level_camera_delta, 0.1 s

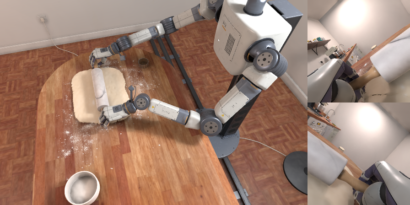R -351 919 922, -51 85 -15, -81 -53 -23, 0, tips 16 43 121, 20 52 124, 4 46 121, -12 51 120, -28 51 109. L -245 919 551, -51 85 -14, 82 53 23, 0, tips 16 -42 121, 20 -52 124, 5 -47 122, -12 -54 119, -28 -51 109. Camera 949, 0 81 58, 100 1 0

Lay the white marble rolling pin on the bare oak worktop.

R503483501500500500500t504530483i499477488m501496497r500499499l501499499 L504483500500500500500t504467480i499520490m500504498r500499500l500500500
